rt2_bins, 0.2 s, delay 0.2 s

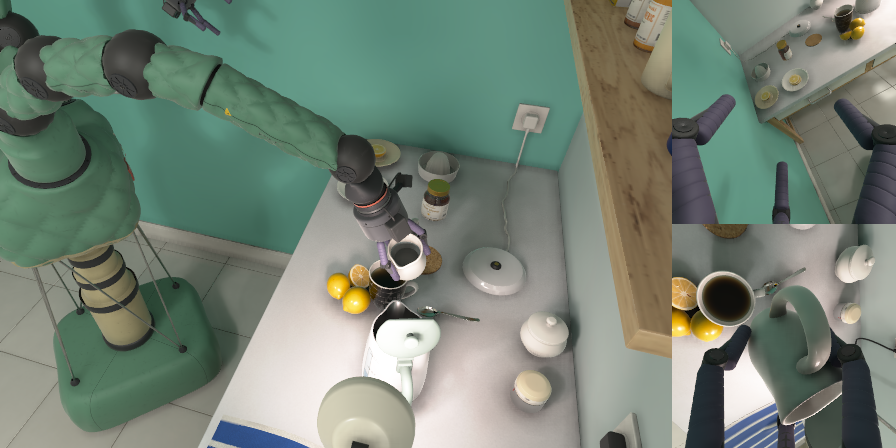R 575 -727 219, 37 -23 -90, 80 -41 44, 73. L 501 32 417, 52 -70 -50, -79 -61 2, 102. Camera 169 -1190 869, 35 64 -69, 88 -48 1

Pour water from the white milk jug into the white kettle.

0 127 113 126 129 126 115 95 128 128 128 128 128 128 0
